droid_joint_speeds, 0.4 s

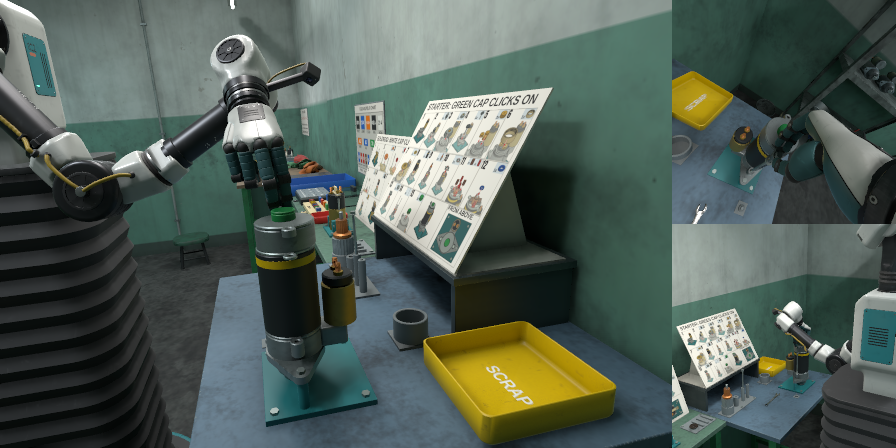R joints 31 8 91 -35 -111 72, 486 -394 253, 8 -5 -100, -1 -100 5, 16, tips 15 31 125, 24 62 126, 6 62 125, -10 40 66, -21 39 59. Torso joints 446. Base. Camera 460 -959 361, 17 95 -25, 98 -20 -7

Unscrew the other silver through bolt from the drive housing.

[0.06, -0.01, -0.13, -0.04, -0.09, 0.21, 0.83, 0.000, 0.000, 0.000, 0.000, 0.000, 0.000, 0.000, 0.000, 0.000, 0.000, 0.000, 0.000, 0.000, 0.000, 0.000, 0.000, 0.000, 0.000, 0.000]
